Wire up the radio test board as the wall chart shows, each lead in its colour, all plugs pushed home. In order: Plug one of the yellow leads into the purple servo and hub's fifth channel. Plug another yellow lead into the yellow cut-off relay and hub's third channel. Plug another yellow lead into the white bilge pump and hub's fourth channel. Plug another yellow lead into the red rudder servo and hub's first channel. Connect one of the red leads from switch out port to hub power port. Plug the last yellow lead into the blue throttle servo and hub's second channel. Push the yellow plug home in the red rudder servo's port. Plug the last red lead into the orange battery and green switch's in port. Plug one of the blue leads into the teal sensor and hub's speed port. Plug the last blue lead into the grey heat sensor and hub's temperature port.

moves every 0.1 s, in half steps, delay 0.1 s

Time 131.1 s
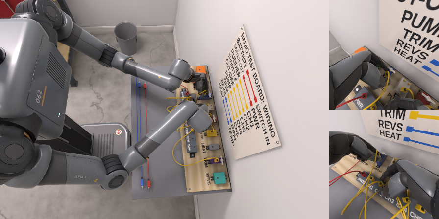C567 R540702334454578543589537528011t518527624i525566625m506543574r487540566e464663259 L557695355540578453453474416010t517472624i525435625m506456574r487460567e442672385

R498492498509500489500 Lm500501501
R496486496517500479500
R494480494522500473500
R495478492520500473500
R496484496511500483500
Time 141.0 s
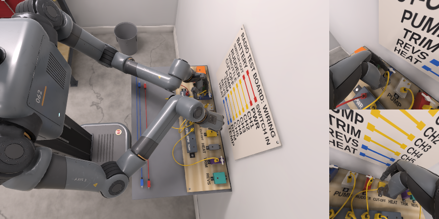C567 R559688311506599509598496478010t517528624i525565625m506544575r487541567e465661254 L557695355540579453453474416010t517472624i525435625m506456575r487460567e442672385

R500482500
Lm500499500
hold
hold
R500496498508504499500 Lm500500501
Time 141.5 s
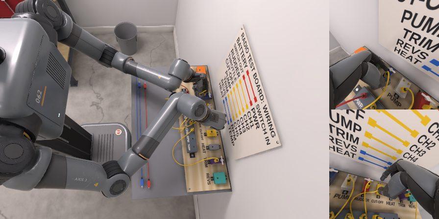C567 R559685311506599509598496479010t517528624i525565625m506544575r487541567e466660254 L557695355540579453453474416011t517472624i525435625m506456575r487460567e442672385

R498492498516508499500
R496496498524512500500
R496502502528516498500
R498512504530518496500
R500520506530518498500
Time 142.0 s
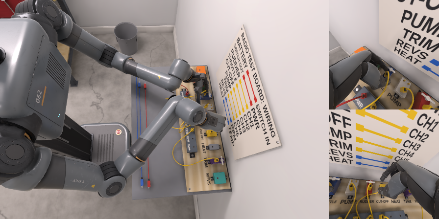C567 R558685312510596527595499468010t517528624i525565625m506544575r487541567e462664254 L557695355540579453453474416010t517472624i525435625m506456576r487460567e442672385

R499524510530516498500e472520502
R501522510530516496500e472520504 Lm500500499
R501522512532518496500e471522508
R501522512530518498500
R501516510526514498500 Lm500501500
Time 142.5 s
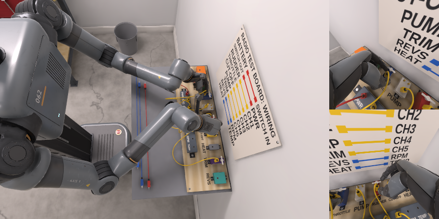C567 R559691316519583552588509453010t517528624i525565625m506544575r487541567e453670256 L557695355540579453453474416010t517472624i525435625m506456575r487460567e442672385

R501512510520510497500e486508499
R500508506510506499500e497500488
R500504502e505494486
Re505496492
R500502500500500500500 Lm500499500
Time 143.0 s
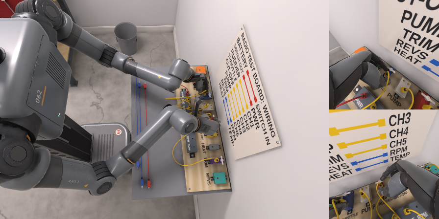C567 R559693317523578559585513449009t517528624i525565625m506544575r487541567e452671254 L557695355540578453453474416010t517472624i525435625m506457575r487460567e442671385

hold
R500500502
hold
hold
R502504504
R503506508t500504500i500498500 Lm500500501
